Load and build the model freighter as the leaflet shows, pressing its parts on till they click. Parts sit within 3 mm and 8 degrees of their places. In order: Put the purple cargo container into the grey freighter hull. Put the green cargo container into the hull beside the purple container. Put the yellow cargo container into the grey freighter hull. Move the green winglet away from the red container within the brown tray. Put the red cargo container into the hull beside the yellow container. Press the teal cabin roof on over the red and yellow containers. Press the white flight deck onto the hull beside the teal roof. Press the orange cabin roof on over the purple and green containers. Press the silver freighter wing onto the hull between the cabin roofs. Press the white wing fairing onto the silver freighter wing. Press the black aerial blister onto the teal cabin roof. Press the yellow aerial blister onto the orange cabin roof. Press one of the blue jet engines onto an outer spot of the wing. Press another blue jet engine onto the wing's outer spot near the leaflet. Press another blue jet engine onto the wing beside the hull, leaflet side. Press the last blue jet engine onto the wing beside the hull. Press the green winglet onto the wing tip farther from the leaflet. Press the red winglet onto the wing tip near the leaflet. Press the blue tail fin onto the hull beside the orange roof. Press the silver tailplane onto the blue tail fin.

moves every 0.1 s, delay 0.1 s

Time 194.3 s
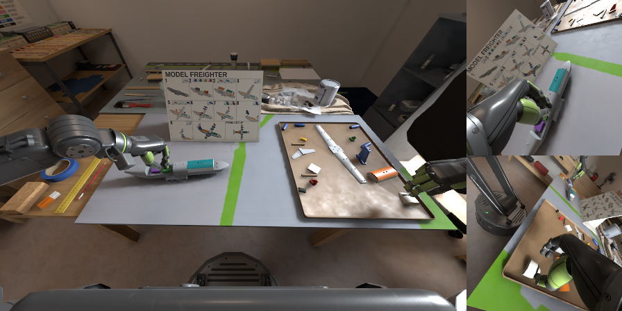C549 R652613311500600500400500508043t515518624i524575625m507576625r490541566l478539559e632556256 L445597324501600500446500416000t515459624i524451625m506450625r490459561l479460555e370549258 E500549

hold
R500500500
R501507498
R501515497
R500516498
R500513499
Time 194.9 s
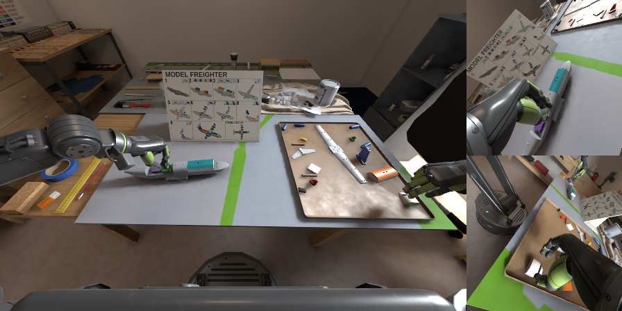C549 R653616310500600500400500508043t515518624i524575625m507576625r490541566l478539559e632557256 L445597324501600500446500416000t515459624i524451625m506450625r490459561l479460555e370549258 E500549

R500510499
R499507499
R495503500
R491500501
